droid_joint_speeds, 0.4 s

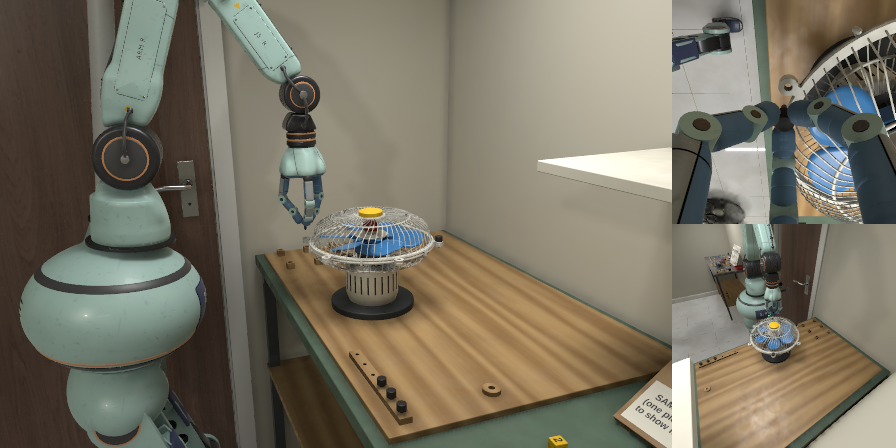R joints 5 5 135 0 35 26, 314 -30 200, -1 -1 -100, 86 -52 0, 8, tips 0 -12 146, 10 6 146, -11 6 147. Torso joints 307. Base. Camera 18 -1115 494, 31 91 -27, 94 -33 -3

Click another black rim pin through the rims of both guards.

[-0.04, 0.04, -0.01, -0.01, -0.03, 0.01, 0.92, 0.000, 0.000, 0.000, 0.000, 0.000, 0.000, 0.000, 0.000, 0.000, 0.000, 0.000, 0.000, 0.000]
